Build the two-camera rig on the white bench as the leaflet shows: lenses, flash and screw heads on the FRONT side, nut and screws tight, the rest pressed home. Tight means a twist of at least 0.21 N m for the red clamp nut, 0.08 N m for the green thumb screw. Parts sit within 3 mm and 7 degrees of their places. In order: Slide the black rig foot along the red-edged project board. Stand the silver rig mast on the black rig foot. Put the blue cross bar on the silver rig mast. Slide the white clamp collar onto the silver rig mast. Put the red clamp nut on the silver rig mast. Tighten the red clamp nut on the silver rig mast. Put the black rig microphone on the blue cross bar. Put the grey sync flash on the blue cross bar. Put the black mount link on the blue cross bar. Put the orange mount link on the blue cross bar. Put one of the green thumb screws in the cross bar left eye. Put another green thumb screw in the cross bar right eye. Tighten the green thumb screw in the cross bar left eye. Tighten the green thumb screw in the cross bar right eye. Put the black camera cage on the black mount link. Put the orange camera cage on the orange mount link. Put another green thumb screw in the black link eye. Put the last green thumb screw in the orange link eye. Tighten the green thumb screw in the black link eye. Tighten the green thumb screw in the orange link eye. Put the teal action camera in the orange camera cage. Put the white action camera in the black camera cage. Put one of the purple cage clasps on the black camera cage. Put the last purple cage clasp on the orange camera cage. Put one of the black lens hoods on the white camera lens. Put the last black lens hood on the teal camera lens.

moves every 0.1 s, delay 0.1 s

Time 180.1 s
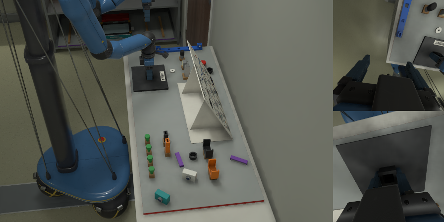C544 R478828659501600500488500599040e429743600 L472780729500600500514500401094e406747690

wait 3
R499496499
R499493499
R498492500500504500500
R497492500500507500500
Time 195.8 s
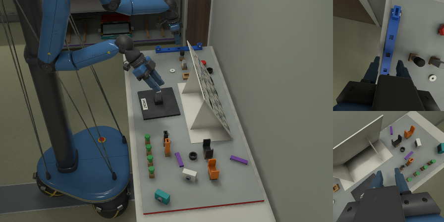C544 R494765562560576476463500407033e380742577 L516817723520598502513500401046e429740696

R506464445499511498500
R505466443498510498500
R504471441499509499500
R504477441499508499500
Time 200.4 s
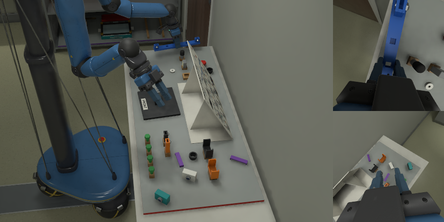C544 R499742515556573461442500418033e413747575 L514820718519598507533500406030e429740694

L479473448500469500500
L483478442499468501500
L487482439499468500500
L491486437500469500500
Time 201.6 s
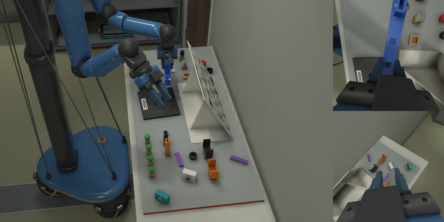C544 R499742515556573461442500418033e413747575 L501800639500598520600499504030e428740667

L481489437500488501500
L478493446500493501500
L478499459499497500500
L485507476
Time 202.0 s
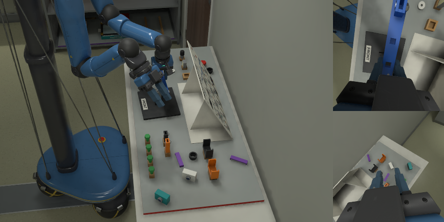C544 R499742515556573461442500418033e413747575 L493796614496598520598500520030e432734654

L493512491
L498510499
hold
hold
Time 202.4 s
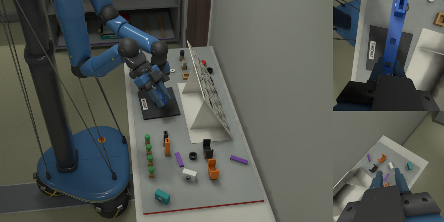C544 R499742515556573461442500418033e413747575 L490800610496598520598500521030e432734651

hold
L498503501
L498507501500501501500
L499509501
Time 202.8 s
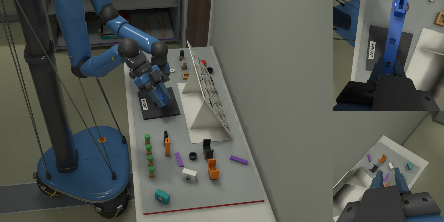C544 R499742515556573461442500418033e413747575 L490802610496598520598500520030e431734651

L499509501
L499511501
L498513500
L499512500
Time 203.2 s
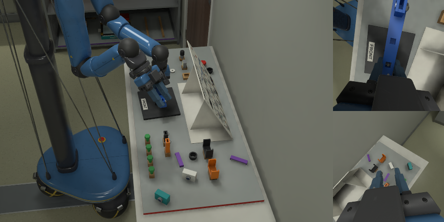C544 R499742515556573461442500418033e413747575 L490806610495598520598501520030e432733651

L498510500
L498505500
hold
L498503500500500500500
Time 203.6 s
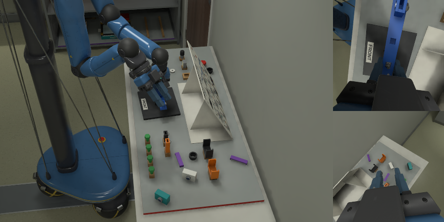C544 R499742515556573461442500418033e413747575 L490809610495598520598501520030e433732650

hold
hold
L498501500
L498501500500500500510
L498500500500500500509
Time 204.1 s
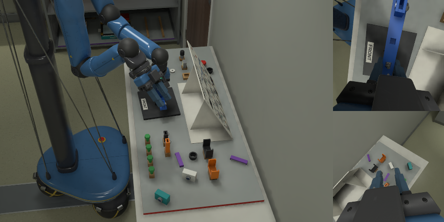C544 R499742515556573461442500418033e413747575 L490809610495598520598501520030e433732650

hold
hold
L499497500
L499486497
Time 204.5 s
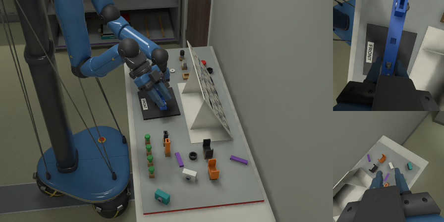C544 R499742515556573461442500418033e413747575 L490809610495598520598501520039e433732650

L500473496500502500505
L502467501499508500500
L504467511498515501500
L507475531498524502500
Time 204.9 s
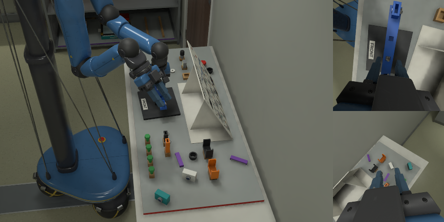C544 R499742515556573461442500418033e413747575 L491799610497598519599501514039e432733651

L509485549497532503500
L510498559497536503500
L511509561497537503500
L511518560496536503500
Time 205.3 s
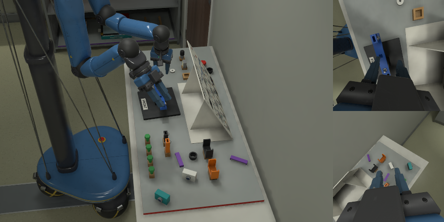C544 R499742515556573461442500418033e413747575 L495792628501599515595504470044e426740663

L511523558496536503500
L511527556497536503500
L512530553497536502500
L514531549496536502500
